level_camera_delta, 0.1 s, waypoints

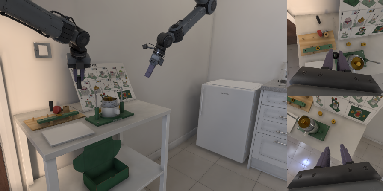R 28 116 990, -41 91 7, 17 0 99, 34. L -311 119 826, -22 87 43, 89 0 46, 18. Base. Camera 334, 0 24 97, 100 -1 0

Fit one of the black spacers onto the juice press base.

R500501500 L561489477501509500482 B500500500
